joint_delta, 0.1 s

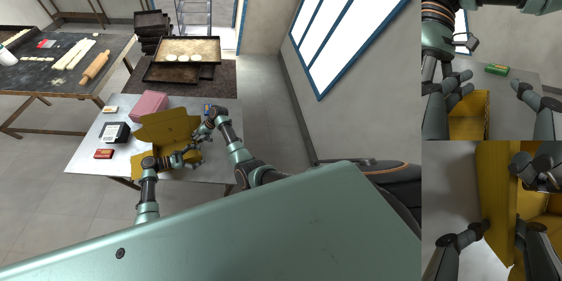R joints 21 -8 70 25 -91 -89, 526 -54 35, -2 52 -85, -3 85 52, 6, tips 0 -10 143, 12 13 145, -12 13 145. L joints 1 -8 77 74 -84 -14, 416 -49 90, 4 -99 -16, -100 -3 -4, 58, tips 0 39 146, 12 -37 147, -12 -36 146. Torso joints 791. Base. Camera 115 -18 736, 49 -14 -86, -28 -96 0

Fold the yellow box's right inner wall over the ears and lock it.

R502501498504499500494t500515492i500487494m500486494 L505503477494504503503t500500500i500500500m500495501 T499 B500500500
